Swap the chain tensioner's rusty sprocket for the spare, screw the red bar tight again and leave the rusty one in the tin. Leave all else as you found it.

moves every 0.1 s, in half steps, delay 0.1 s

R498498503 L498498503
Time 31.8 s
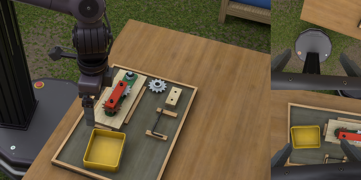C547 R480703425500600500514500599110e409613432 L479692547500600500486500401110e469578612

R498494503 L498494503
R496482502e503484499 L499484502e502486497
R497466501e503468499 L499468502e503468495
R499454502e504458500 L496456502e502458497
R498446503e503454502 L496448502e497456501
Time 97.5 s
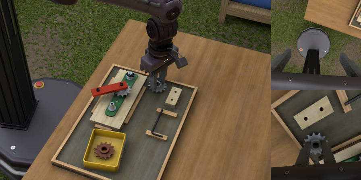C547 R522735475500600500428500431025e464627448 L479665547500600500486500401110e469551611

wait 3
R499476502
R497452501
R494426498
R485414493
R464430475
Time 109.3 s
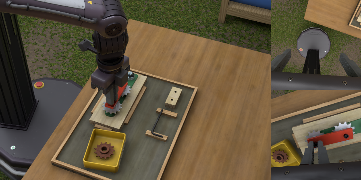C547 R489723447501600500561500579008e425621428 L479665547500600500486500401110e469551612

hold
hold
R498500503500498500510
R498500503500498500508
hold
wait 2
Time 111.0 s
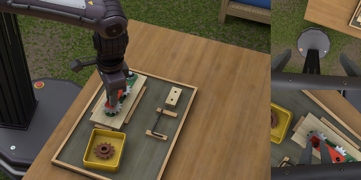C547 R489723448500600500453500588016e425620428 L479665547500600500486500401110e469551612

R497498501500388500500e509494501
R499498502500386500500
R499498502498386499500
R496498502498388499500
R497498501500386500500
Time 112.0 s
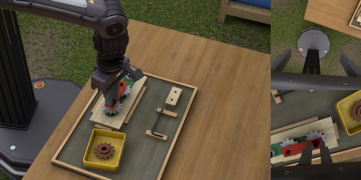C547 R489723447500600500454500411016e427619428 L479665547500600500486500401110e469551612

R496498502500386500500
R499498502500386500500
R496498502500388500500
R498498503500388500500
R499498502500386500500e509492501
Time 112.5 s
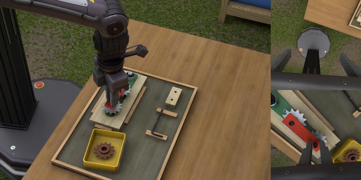C547 R489723448500600500558500418016e427617428 L479665547500600500486500401110e469551612

R499498502500394500484
R499498502500436500500
R496498502500478500500
hold
hold
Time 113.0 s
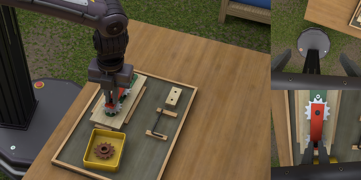C547 R489723447500600500597500477009e428616428 L479665547500600500486500401110e469551612

hold
R499498502500508500500
R499498502500548500500
R499498502500592500500
R499498502500610500500
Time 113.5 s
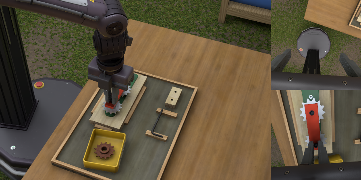C547 R489723447500600500588500453008e428616428 L479665547500600500486500401110e469551612

R499498502498612499500e503500499
R499498502498614499500
R499498502500614500500
R499498502500614500500
R499498502500614500500
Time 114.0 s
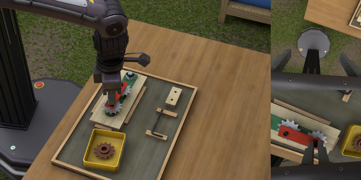C547 R488723448500600500500500400008e427618428 L479665547500600500486500401110e469551612

R499498502500614500500
R499498502498612499500e504500500
R499498502498614499500
R499498502500614500500
R499498502500612500500
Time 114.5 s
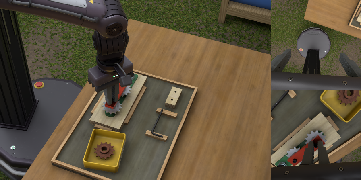C547 R489723448500600500411500454008e426619428 L479665547500600500486500401110e469551612

R499498502500612500500
R499498502500614500500
R499498502500614500500e504500500
R499498502500614500500
R499498502500614500500
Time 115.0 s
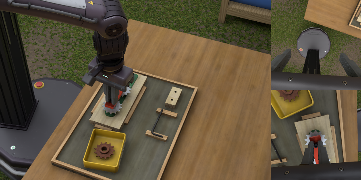C547 R489724448500600500418500558008e426620428 L479665547500600500486500401110e469551612

R499498502500614500500
R499498502500614500500
R499498502500612500500
R499498502500612500500e504500500
R499498502500614500500
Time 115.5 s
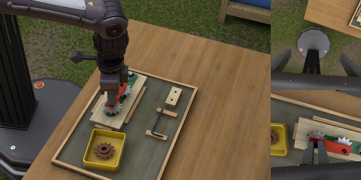C547 R489724448500600500513500599008e425621428 L479665547500600500486500401110e469551612

R499498502500606500500
R499498502500564500500
R499498502500522500500
hold
hold
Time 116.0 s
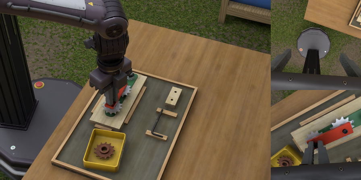C547 R489724447500600500569500573008e425622428 L479665547500600500486500401110e469551612

R499498502498500499510
R499498502498500499508
hold
hold
hold
hold
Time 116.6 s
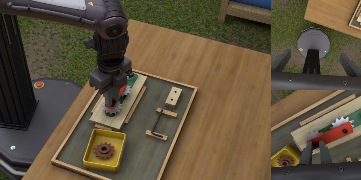C547 R489724447500600500569500573018e425622428 L479665547500600500486500401110e469551612

R496498502500492500500
R496498502500450500500
R498498503500408500500
R498496503500390500500e509492501
R499498502500388500500
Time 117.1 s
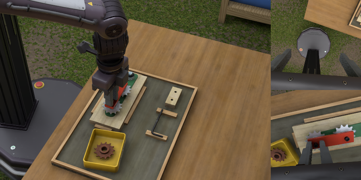C547 R489724447500600500538500593016e425622428 L479665547500600500486500401110e469551612

R499498502500386500500
R496498502500386500500
R499498502500388500500
R499498502498388499500
R499498502498386499500e509494501
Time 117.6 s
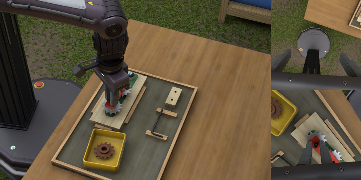C547 R489724447500600500436500577016e426620428 L479665547500600500486500401110e469551612

R498498503500386500500
R498496503500386500500
R497498501500386500500
R497498501498386499500
R499498502498388499500
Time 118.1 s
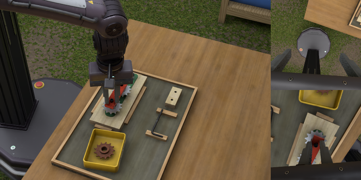C547 R489723448500600500403500478016e426619428 L479665547500600500486500401110e469552612

R499498502500386500500e509492501
R499498502500386500500
R499498502498386499500
R496498502500386500500
R499498502500388500500
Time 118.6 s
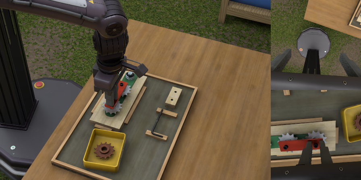C547 R489724448500600500475500403016e427618428 L479665547500600500486500401110e469551612

R499498502500388500500e509492501
R498498503500386500500
R499498502500386500500
R499498502500388500500
R499498502498394499483
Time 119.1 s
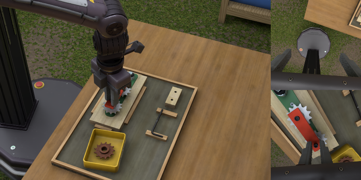C547 R489724447500600500574500433016e427617428 L479665547500600500486500401110e469551612

R498498503498434499500
R496498502500478500500
hold
hold
hold
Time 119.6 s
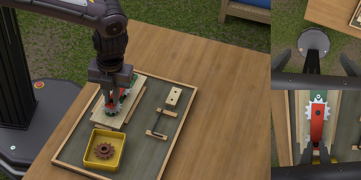C547 R489724447500600500597500478009e427617428 L479665547500600500486500401110e469551612

R499498502500508500500
R499498502500550500500e507496500
R499498502500592500500
R499498502500610500500
R499498502500612500500
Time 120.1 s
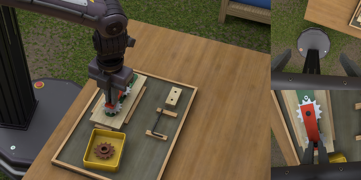C547 R488724447500600500583500444008e428617428 L479665547500600500486500401110e469552612

R499498502500612500500
R499498502500614500500
R499498502498614499500e504500500
R499498502498614499500
R499498502500614500500
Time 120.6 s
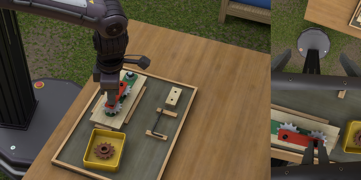C547 R488724448500600500489500401008e427618428 L479665547500600500486500401110e469551612

R499498502500614500500
R499498502500614500500
R499498502500614500500
R499498502498612499500e504500500
R499498502498612499500
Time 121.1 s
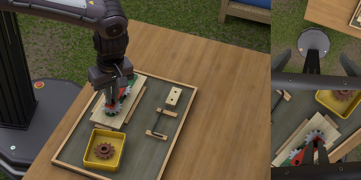C547 R488724448500600500407500464008e426620428 L479665547500600500486500401110e469551612

R499498502500614500500
R499498502500614500500
R499498502500614500500
R499498502500614500500
R499498502500612500500e504500500
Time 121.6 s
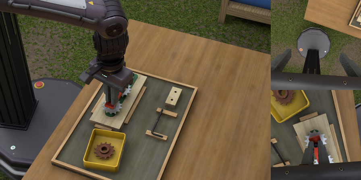C547 R489724448500600500425500566008e426621428 L479665547500600500486500401110e469551612

R499498502500612500500
R499498502500614500500
R499498502500614500500
R499498502500614500500
R499498502498606499500
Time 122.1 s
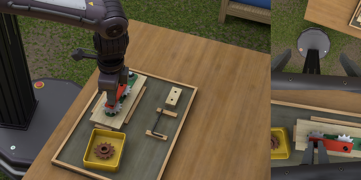C547 R489724448500600500524500597008e426621428 L479665547500600500486500401110e469551612

R499498502498566499500e504498500
hold
hold
hold
R499498502500500500510
R499498502500500500508
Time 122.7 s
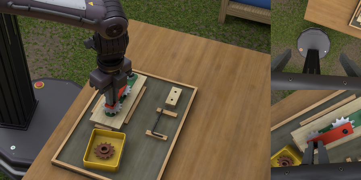C547 R489724447500600500568500573008e426621428 L479665547500600500486500401110e469551612

hold
hold
hold
hold
R496498502500474500500
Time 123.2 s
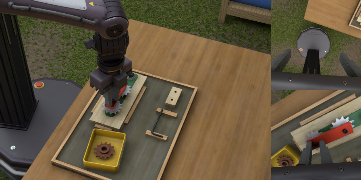C547 R489724447500600500568500573016e426621428 L479665547500600500486500401110e469551612

R496498502500428500500
R498498503500396500500
R499498502500388500500
R499498502500386500500
R498498503500386500500e507490500
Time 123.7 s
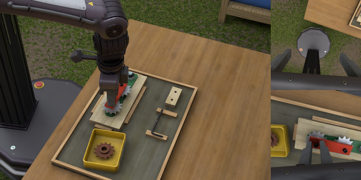C547 R489724447500600500495500600016e425621428 L479665547500600500486500401110e469551612

R498498503500388500500
R499496502500388500500
R497498501500386500500
R497498501500386500500
R497498501498386499500
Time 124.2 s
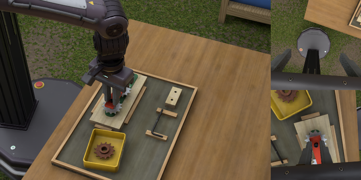C547 R489724447500600500409500542016e426620428 L479665547500600500486500401110e469552612

R498498503498386499500
R498498503500388500500e509492501
R499498502500388500500
R502498501500386500500
R499498502500386500500
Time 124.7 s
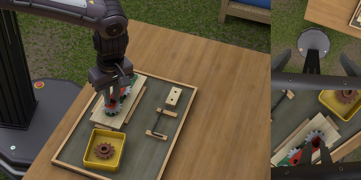C547 R489724447500600500421500439016e427619428 L479665547500600500486500401110e469551612

R498498503500386500500
R496498502500386500500
R499498502500386500500e509492501
R499498502500388500500
R499496502501388498500
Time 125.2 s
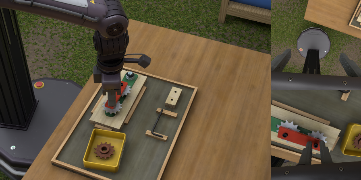C547 R489724447500600500518500402016e427618428 L479665547500600500486500401110e469551612

R496498502500386500500
R496498502500386500500
R499498502500388500500e509492501
R499498502500414500483
R501498503500458500500
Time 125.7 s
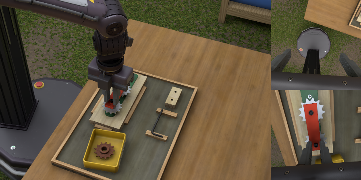C547 R489724447500600500594500467016e428617428 L479665547500600500486500401110e469551612

hold
hold
hold
hold
R499498502498526499500
R499498502498572499500
